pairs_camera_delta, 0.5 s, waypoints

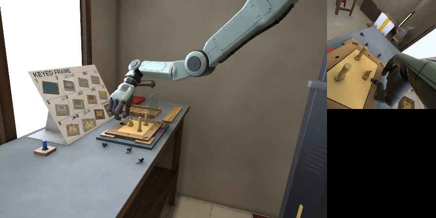R -195 47 988, -20 95 24, -33 17 -93, 13, tips 23 33 129, 23 79 130, 8 52 90, -13 48 79. Base. Camera 374, 7 -96 -28

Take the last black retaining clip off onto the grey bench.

position x=-3 y=+22 z=+7 grip=+1 thumb thumb_x=+0 thumb_y=-1 thumb_z=-1 index index_x=+0 index_y=+0 index_z=+0 middle middle_x=+0 middle_y=+0 middle_z=-1 ring ring_x=+0 ring_y=+0 ring_z=+0 | base forward=+0 left=+0 turn_left=+0.0
